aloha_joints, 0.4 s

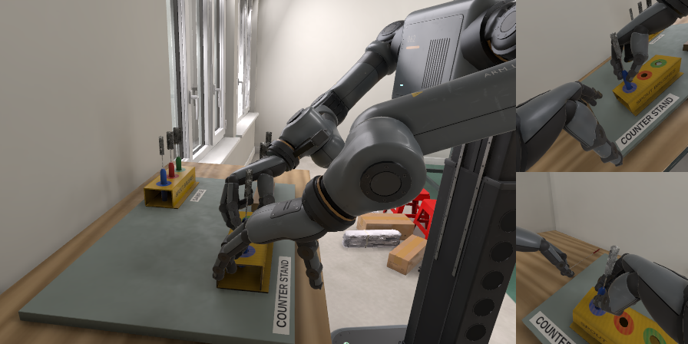R joints 48 0 -70 74 1 -57 99, 556 258 122, 11 47 -88, 99 0 12, 7, tips 17 33 123, 24 55 124, 6 57 125, -14 42 56. L joints 18 93 -42 110 100 -26 -7, 523 376 117, -2 -17 -99, -92 40 -5, 96, tips 17 13 122, 30 -110 122, 6 -106 126, -19 -115 118. Torso joints 730. Base. Camera 593 757 390, -10 -94 -32, -99 10 4
[0.308, 1.618, -0.728, 1.917, 1.737, -0.452, -0.125, 1.00, 0.017, 0.013, 0.122, 0.030, -0.110, 0.122, 0.006, -0.106, 0.126, -0.019, -0.115, 0.118, 0.841, 0.007, -1.214, 1.296, 0.014, -0.997, 1.732, 0.07, 0.017, 0.033, 0.123, 0.024, 0.055, 0.124, 0.006, 0.057, 0.125, -0.014, 0.042, 0.056, 0.730, 0.000, 0.000, 0.000]

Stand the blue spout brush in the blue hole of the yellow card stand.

[0.308, 1.619, -0.727, 1.917, 1.738, -0.453, -0.125, 1.00, 0.017, 0.013, 0.122, 0.030, -0.114, 0.119, 0.006, -0.107, 0.125, -0.019, -0.115, 0.118, 0.828, -0.005, -1.241, 1.235, -0.015, -0.943, 1.766, 0.00, 0.017, 0.049, 0.118, 0.023, 0.047, 0.121, 0.006, 0.047, 0.120, -0.013, 0.042, 0.056, 0.730, 0.000, 0.000, 0.000]
